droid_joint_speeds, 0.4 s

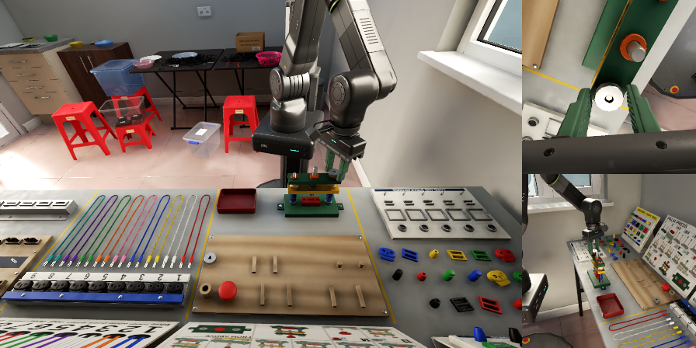R joints -41 31 103 0 47 84, 407 218 904, 0 0 -100, -68 -73 0, 37. Torso joints 435. Base. Camera 929 207 1318, -71 -28 -64, -33 94 -5

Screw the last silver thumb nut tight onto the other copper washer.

[0.11, -0.18, -0.15, 0.00, 0.34, -0.51, 0.67, 0.000, 0.000, 0.000, 0.000]
